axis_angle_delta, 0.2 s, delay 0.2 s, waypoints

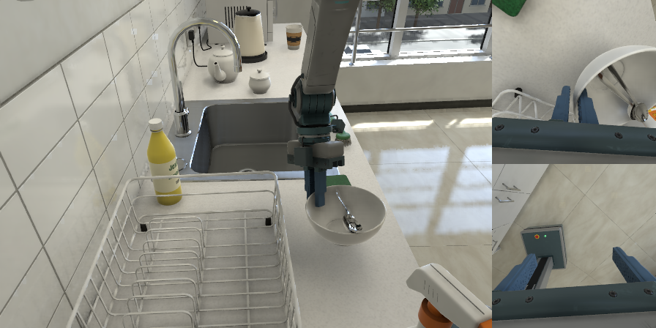R 451 -378 1277, 0 0 -100, 0 -100 0, 110. L 388 489 1001, -29 26 -92, -95 3 31, 11. Camera 43 1000 1487, 61 -57 -55, -70 -71 -4

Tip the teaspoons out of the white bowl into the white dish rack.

right position: -0.1 0.0 0.0; rotation: 0.36 -0.93 -0.03 0.1
left position: 0.1 0.0 2.0; rotation: 0.17 0.99 0.03 0.5; gripper: 0.0
